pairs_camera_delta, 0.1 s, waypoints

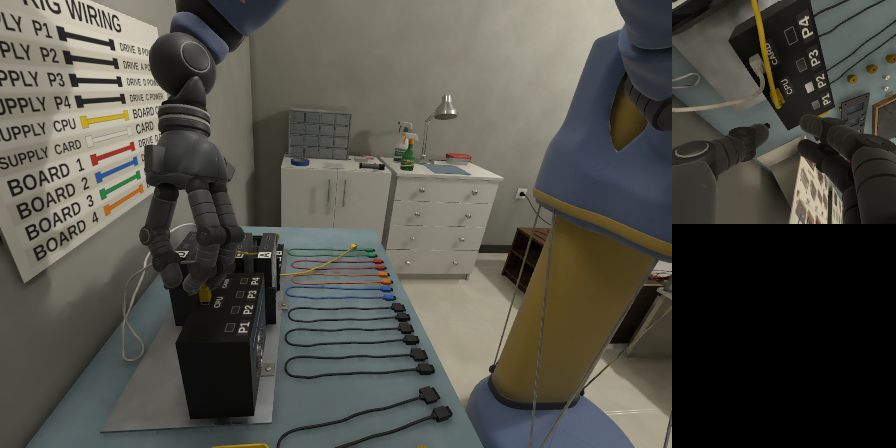R -189 63 383, 2 100 -1, 91 -2 -41, 32, tips 0 -28 177, 15 27 178, -15 26 178. Base. Camera 1231, 7 -91 -41

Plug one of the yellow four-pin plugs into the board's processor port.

position x=+0 y=+14 z=+18 rotation rx=+0.0 ry=-0.1 rz=-0.7 grip=-11 thumb thumb_x=+0 thumb_y=+5 thumb_z=-2 index index_x=+0 index_y=-4 index_z=-1 middle middle_x=+0 middle_y=-3 middle_z=-1 | base forward=+0 left=+0 turn_left=+0.0
